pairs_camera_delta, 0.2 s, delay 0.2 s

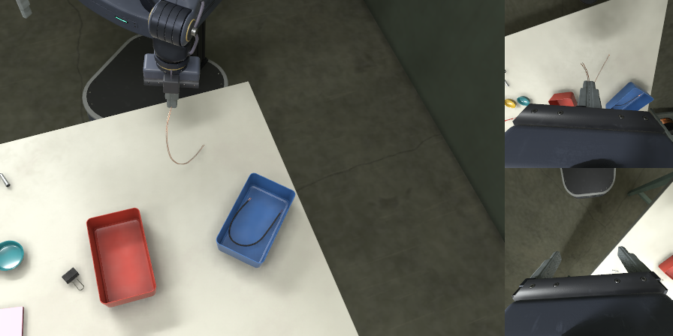R -545 -372 1183, -9 44 89, 85 50 -16, 110. L -175 -146 1175, -13 53 84, 99 4 12, 0. Camera 1221, 9 -44 -89

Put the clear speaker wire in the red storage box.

R: position x=+0 y=+0 z=+0 rotation rx=-0.1 ry=+0.0 rz=+0.0 | L: position x=-24 y=+19 z=-93 rotation rx=-4.4 ry=-4.3 rz=-3.7
